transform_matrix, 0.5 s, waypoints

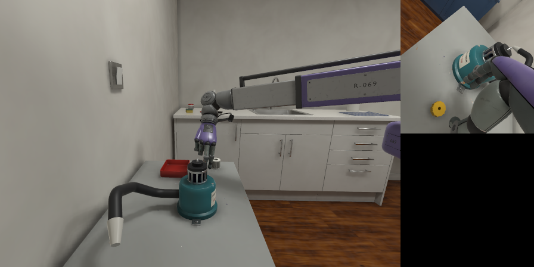R 666 -96 98, 11 -3 -99, -15 99 -4, 62, tips 15 9 121, 24 88 123, 6 86 123, -8 30 73, -18 31 65. Base. Camera 549 565 361, 21 -95 -23, -98 -22 1
matrix: -0.982 -0.153 0.109 0.666 -0.157 0.987 -0.028 -0.096 -0.104 -0.045 -0.994 0.098; gripper: 0.062; thumb: 0.015 0.009 0.121; index: 0.024 0.088 0.123; middle: 0.006 0.086 0.123; ring: -0.008 0.030 0.073; little: -0.018 0.031 0.065
base: 0.000 0.000 0.000

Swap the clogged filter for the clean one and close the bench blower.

matrix: -0.937 -0.107 0.333 0.668 -0.108 0.994 0.015 -0.017 -0.333 -0.022 -0.943 0.182; gripper: 0.082; thumb: 0.015 -0.001 0.121; index: 0.024 0.096 0.121; middle: 0.006 0.096 0.123; ring: -0.009 0.031 0.078; little: -0.018 0.032 0.071
